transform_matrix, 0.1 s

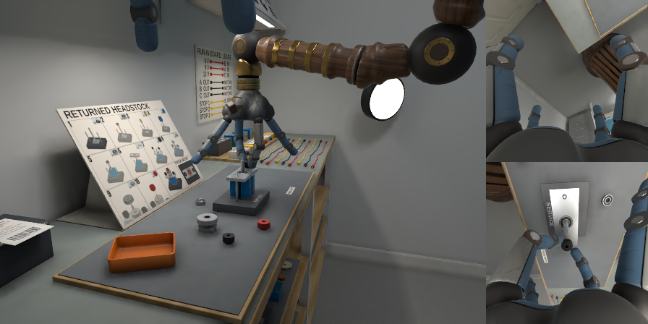R 525 -430 124, 0 0 -100, 54 -84 0, 28, tips 0 -23 179, 142 0 161, 1 24 179, -140 0 163. L 559 205 368, 0 0 -100, 0 -100 0, 195, tips 0 110 179, 110 0 179, 0 -110 179, -110 0 179. Base. Camera 412 435 322, 14 -96 -23, -99 -15 0
right matrix: 0.844 0.536 -0.002 0.525 0.537 -0.844 0.003 -0.430 0.000 -0.003 -1.000 0.124; gripper: 0.028; thumb: 0.000 -0.023 0.179; index: 0.142 0.000 0.161; middle: 0.001 0.024 0.179; ring: -0.140 0.000 0.163
left matrix: 1.000 0.000 -0.002 0.559 0.000 -1.000 0.002 0.205 -0.002 -0.002 -1.000 0.368; gripper: 0.195; thumb: 0.000 0.110 0.179; index: 0.110 0.000 0.179; middle: 0.000 -0.110 0.179; ring: -0.110 0.000 0.179
base: 0.000 0.000 0.000

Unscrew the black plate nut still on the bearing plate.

right matrix: 0.966 0.258 -0.002 0.525 0.258 -0.966 0.004 -0.430 -0.001 -0.005 -1.000 0.123; index: 0.145 0.000 0.158; ring: -0.145 0.000 0.159
left matrix: 1.000 0.000 -0.003 0.559 0.000 -1.000 0.002 0.205 -0.003 -0.002 -1.000 0.368
